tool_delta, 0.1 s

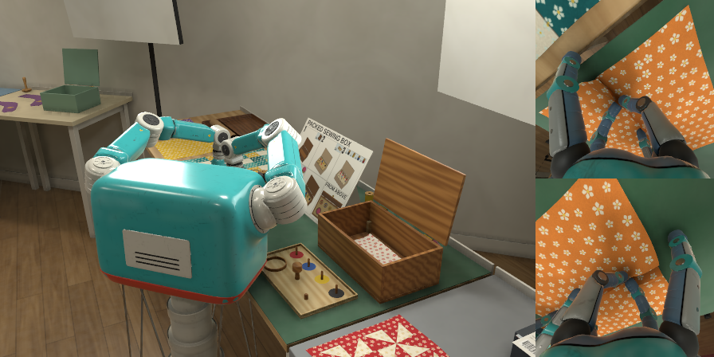R -139 814 1653, 1 100 1, -80 1 -59, 0, tips 0 -3 121, 75 0 122, 0 10 120, -76 0 122. L -202 814 1791, 1 100 0, 80 -1 60, 0, tips 0 -2 120, 75 0 122, 0 -15 121, -77 0 121. Base. Camera 825, -1 40 92, 100 3 0

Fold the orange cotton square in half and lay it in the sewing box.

R499500492500500500500t500509494i500500500m500486492r501500500 L501500492500500500500t500491494i501500500m500514493r501500501 B500500500
